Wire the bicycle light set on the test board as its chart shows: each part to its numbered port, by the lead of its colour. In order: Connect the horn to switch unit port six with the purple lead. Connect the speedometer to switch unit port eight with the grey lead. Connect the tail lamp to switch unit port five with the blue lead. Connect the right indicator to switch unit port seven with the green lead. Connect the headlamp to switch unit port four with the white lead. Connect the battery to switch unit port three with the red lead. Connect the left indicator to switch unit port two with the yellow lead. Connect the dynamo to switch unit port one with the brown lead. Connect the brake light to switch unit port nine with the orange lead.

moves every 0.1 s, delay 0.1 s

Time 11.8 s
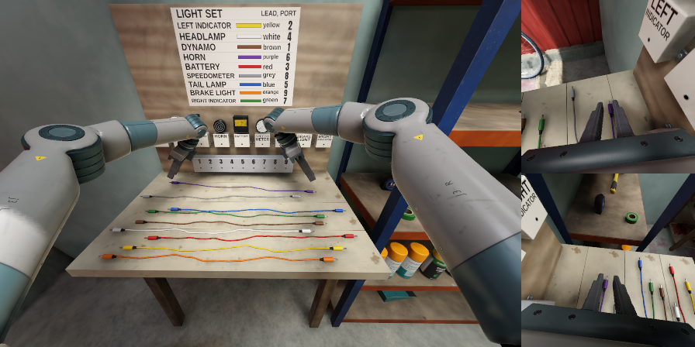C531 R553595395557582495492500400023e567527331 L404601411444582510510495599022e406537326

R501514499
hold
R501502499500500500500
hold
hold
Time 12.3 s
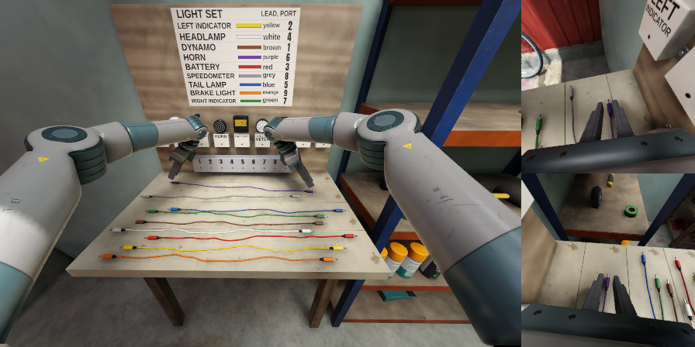C531 R553601396557582494490500401023e567531333 L404601411444582511510494599022e406537327

hold
R500505499500501500500 L500504499501499500500
R500511499 L500510500502499500500
R500518499500502500500 L500518501
R500522498 L501522502502499500500
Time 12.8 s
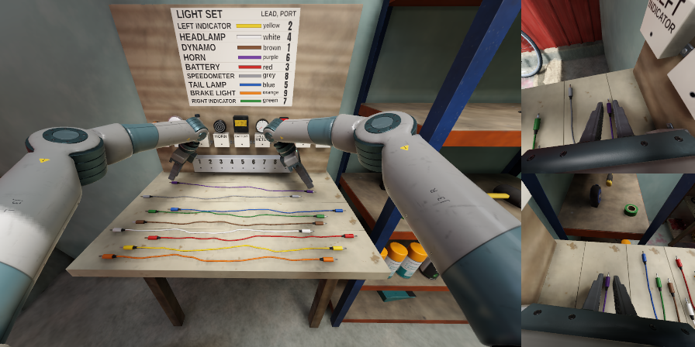C531 R553603396557582494489500401023e566532333 L404603411444582511510493599022e406538327

R500521498 L501520501
R501516498 L501515500
R501510499 L501508499
hold
hold
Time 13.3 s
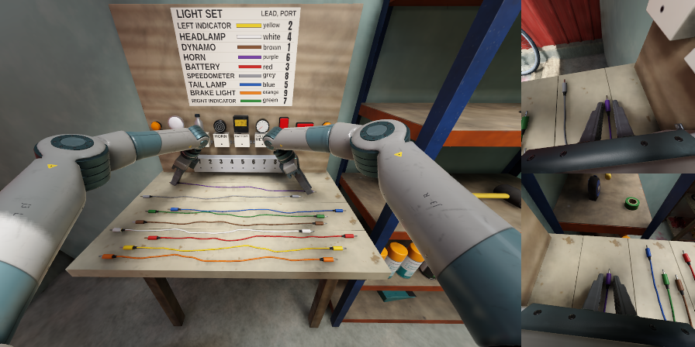C531 R553610396557582493488500401023e566536334 L404610412444582512509492599022e406542327

R500499499500500500477 L501499499500500500478
hold
hold
R501499498
hold
hold
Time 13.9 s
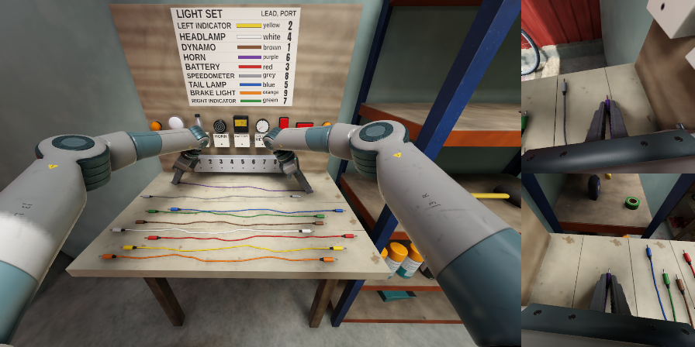C531 R553610396557582493488500401011e566537334 L404610412444582512509492599010e406542327

hold
R499493497 L501493497
R498486496 L503485495
R495470492501499500500e497482496 L506469492500501500500
R492457490501497500500e498473493 L510454489500503500500e500473494
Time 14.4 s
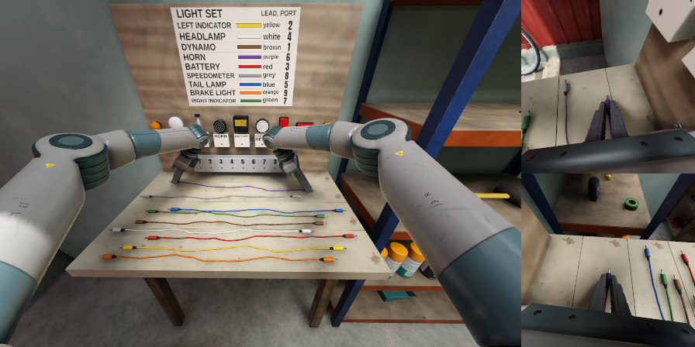C531 R553608395557582493488500401011e566536334 L405608411444582512509492599010e405541327

R489451493501491501500e500468491 L515444490500509501500
R487454497501485502500e502470491 L518442493499515501500
R487468504501480502500e504477492 L519452498499520501500
R487483511502477502500 L520465503499523501500
R486494514502475502500 L521476506499525501500
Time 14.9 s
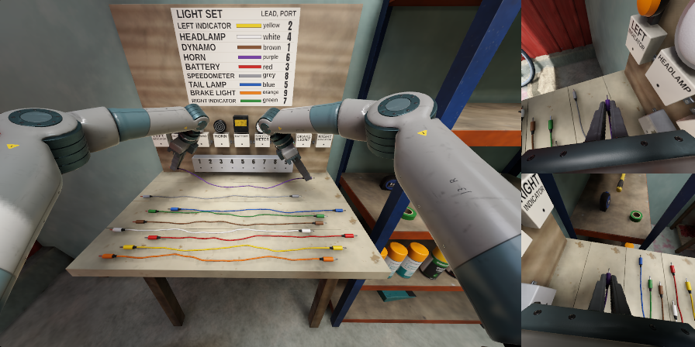C531 R548592395556583504505502400011e568523331 L410588410446581521525492596010e403528323

R485499516502474502500 L523481507499526501500
R482500515502474502500 L525482506499526501500
R480500514503474502500 L527482505499526501500
R476500512503474502500 L529483504499526501500
R474501511503474503500 L530484503499526501500
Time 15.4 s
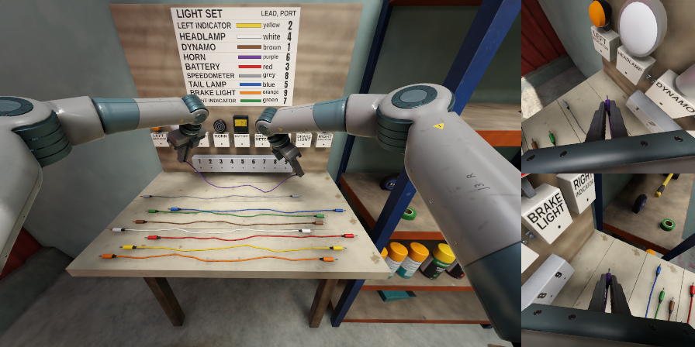C531 R541592401549584525539505408011e571520329 L420581412455581537557495582010e399523319

R472501509502474503500 L532484501499526501500
R470500508502474503500 L533485499499526501500
R468500506502474502500 L535484497499526501500
R466499504503474502500 L536484495499526501500
R465499502503474502500 L538484493499527501500
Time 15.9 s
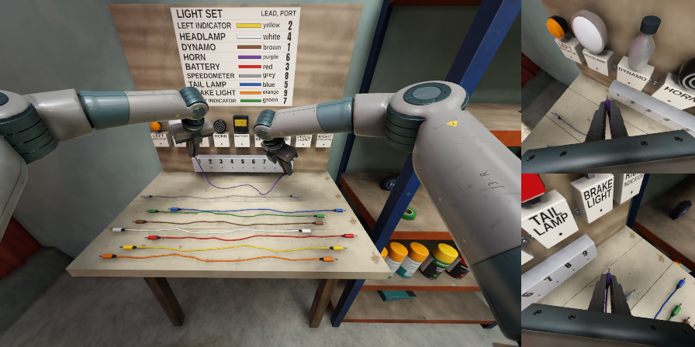C531 R529592405535584542568509427011e575519328 L432575413469581550582497557010e396520317

R463498499503474503500 L538485491499526501500
R462498497502474503500 L539485488499526501500
R460498494502474503500 L540486488499526501500
R459498492502474502500 L540488493499526501500
R458498489502474502500e504502500 L539491502499525501500
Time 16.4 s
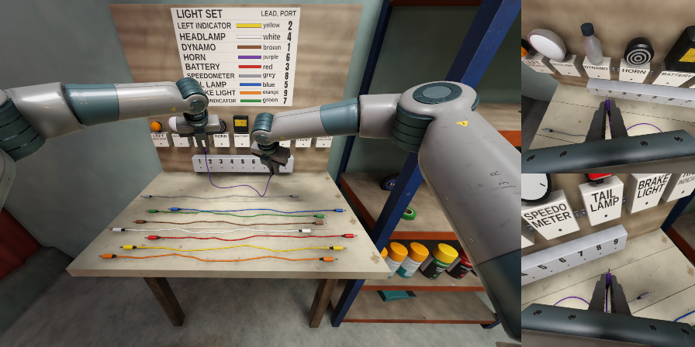C531 R514592404515583554589513456011e578519328 L447570409487581556597499524010e393518315

R458499489502474502500e504502500 L532498515499521500500
R458500491502474503500 L525503526500516500500
R461506504502476503500 L515505525
R466513519502479502500 L508503517
R477518532502485502500
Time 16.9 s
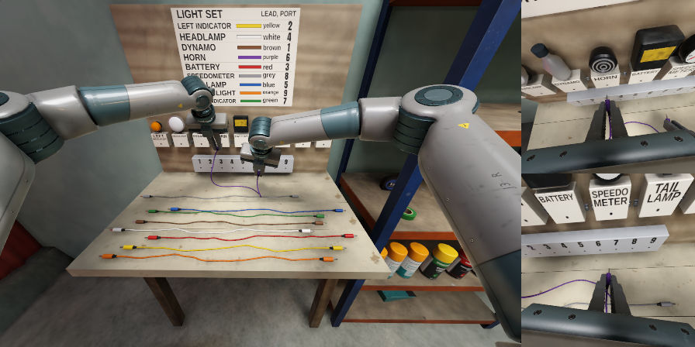C531 R498593403493582557598516489011e579520328 L458570416500582557600500500010e397521318

R487518538
R494514531501496501500
R498508519
R500503509
hold
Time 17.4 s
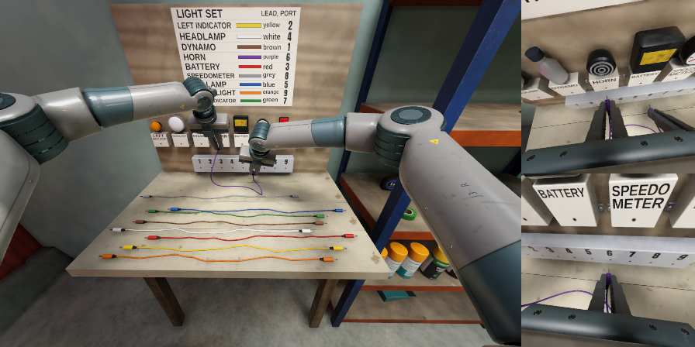C531 R493599414486581557598517499011e575529332 L458570418500582558600500500010e398522318

hold
hold
hold
R501499502 L500499503
R501498506 L501499506
R501498510 L501499511
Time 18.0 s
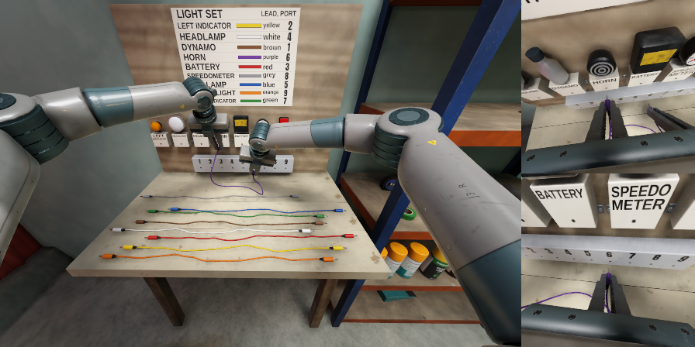C531 R493599415486581557598517499011e574529332 L458570418500582557600500500010e398522319

R501499514 L501499514
R501499515 L501499514
R501499514501500500500 L501499513
R501499509 L501499509
R501499505
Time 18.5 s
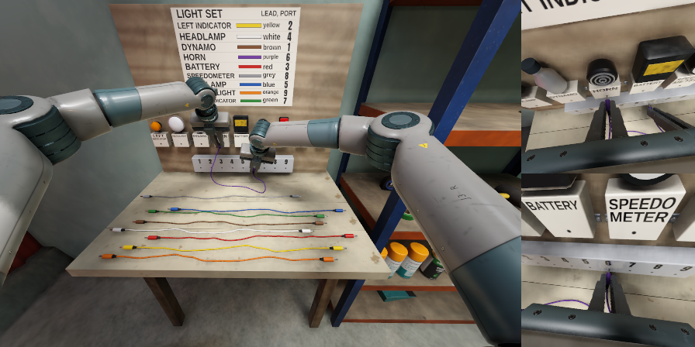C531 R493599421486581557598517499011e572531333 L458571423501582557600499500010e401523321

R501498503 L500498503
hold
hold
R501498502
hold
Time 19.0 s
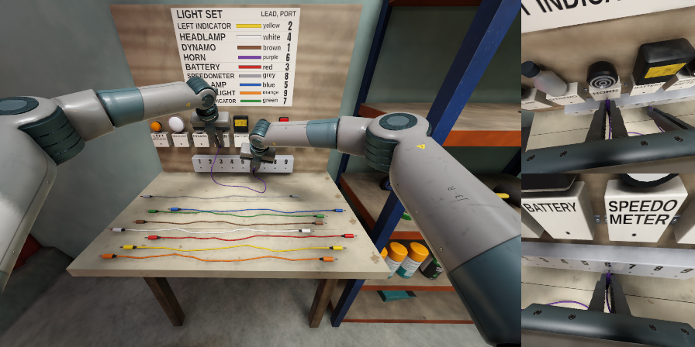C531 R493599422486581557598517499011e571532333 L458570424501582557600500500010e403523321

hold
R501498503 L500498503
R501498507 L500498506
R501498509 L500498510
R501498511 L500499512
R501498511 L500499512
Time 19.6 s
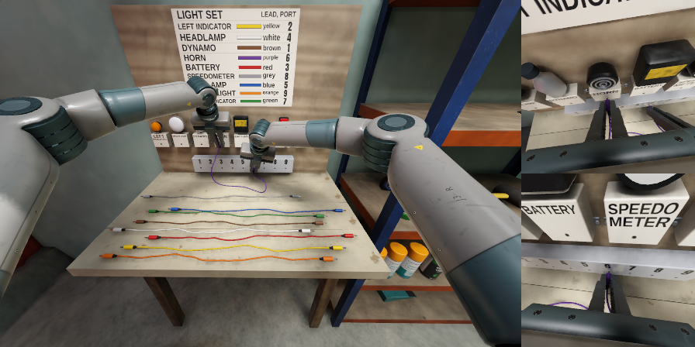C531 R493599423486581556598517499011e570533334 L458570425501583556600500500010e404524323

L500499510
hold
hold
hold
R501498502 L500498503
R501498500 L500498500
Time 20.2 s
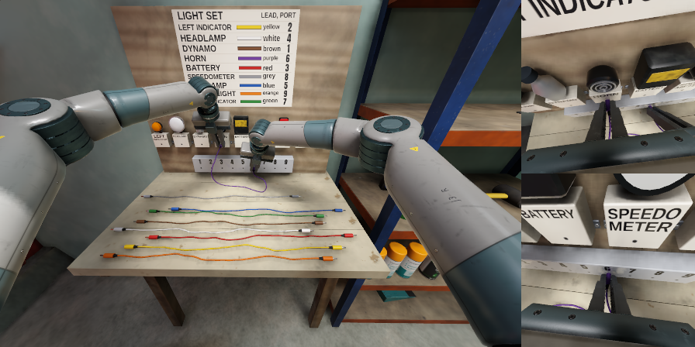C530 R493600425486582556599517499011e569534335 L458571427500583556600500500010e406524324

R501498498 L500498499
R501498497 L500498497
hold
hold
hold
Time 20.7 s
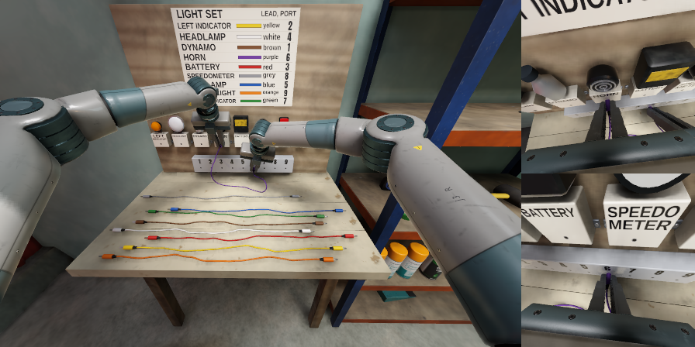C531 R493600423486581557598518500011e570533333 L458571426501582557600500500010e404524322

hold
L501498498500500501500
R501498497500500500512 L501498498500500501512
hold
R501498497
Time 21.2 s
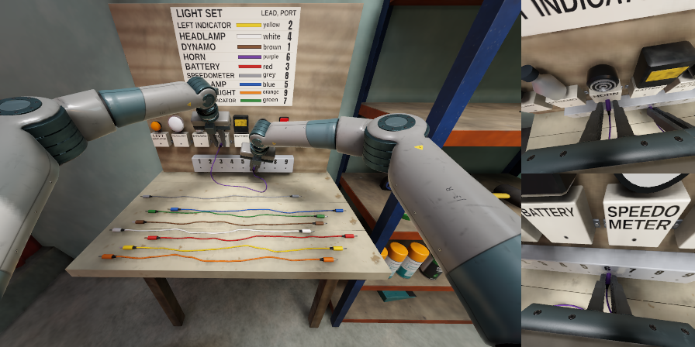C531 R493599423486581557598518500023e570533333 L458570426500582557600500500022e403523321

hold
R501499499 L500499498
R501496494 L500496493
R501490485 L499490485e495492495
R500480470 L495480471500498500500
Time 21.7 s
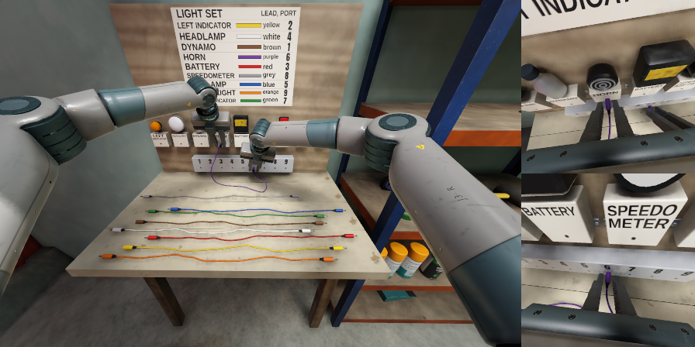C531 R493599422486581557598518500023e571532333 L458570425500582557600500500022e403523321

R500470455 L489473459500494500500
R500463444e519464486 L475474458500488500500
R501460439500501500500 L463481464500482500500
R507461441499504499500 L453491477499477500500
R513465448498509499500 L449500489499475500500
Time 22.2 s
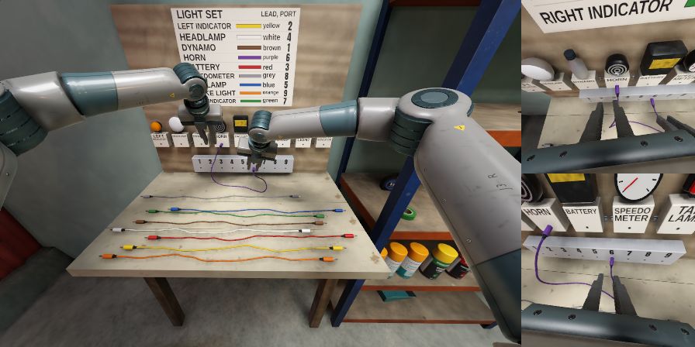C531 R493587404486580558598518499023e578521329 L450562412493581557599500513022e395516315

R523473465498515498500 L448506495499474500500
R530483482497521498500 L449507497500474500500
R535492497497524498500 L449507495500474500500
R537499506497526498500 L450508493500473500500
R537503510497526498500 L452508491500473501500
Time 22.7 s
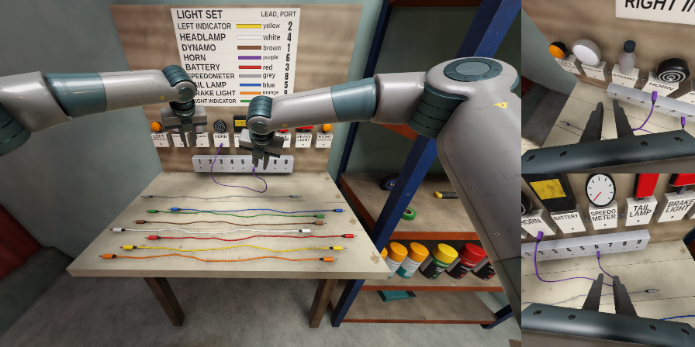C531 R503579394501582557596516476023e581510324 L430564409474582551589500546022e391515312

R537504510498526497500 L454508489500473501500e500501500
R536504507498526497500 L455508487500474501500
R535503505498526497500e484501503 L456507485500474500500
R534503502498526497500e484501503 L458508482500474500500
R532503500498526498500 L460508481500474500500
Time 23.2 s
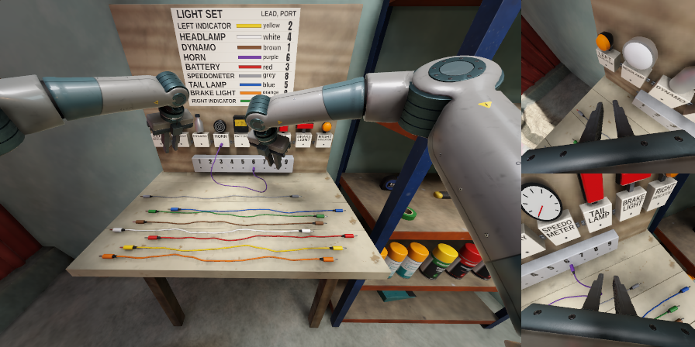C531 R517581398523583550582511444023e576510324 L411568405458582538567500575022e389516311

R531503498498526498500 L462508480500473501500
R529502496498526498500 L465509479500474501500
R527502494498526497500 L467512478500474501500
R525501492498526497500 L469517477500474500500
R522501490498526497500 L472528476500473500500
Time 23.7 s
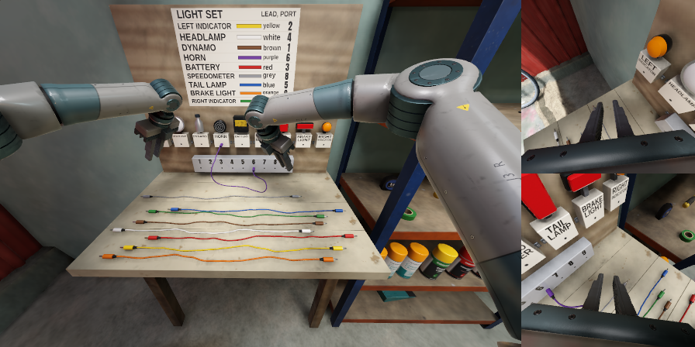C531 R529582397541584536557507418023e571511325 L397573397447582521536500593022e387518311

R520502488498526497500 L474538476500474500500
R518508487498526497500 L478545478499476501500
R516515485498526498500 L482547480500480501500
R513523484498526498500 L489546486500486501500
R511529484498525498500 L495542491500492500500
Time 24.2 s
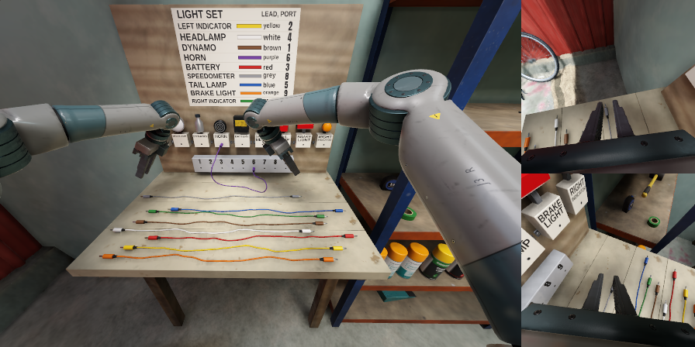C531 R536586393553583516525503403023e565515327 L387589389443582502504500600022e385525312

R507533486498521498500 L499534496
R505533490499515498500 L500525498
R503529493499509499500 L501515499
R502522496
R501514497
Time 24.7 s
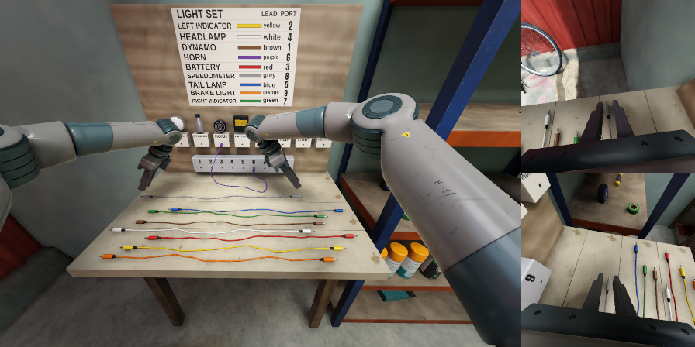C531 R538598389557582501502500400023e561524331 L386600388443582500499500600022e384532314

hold
hold
hold
hold
hold
R500505498 L501504498
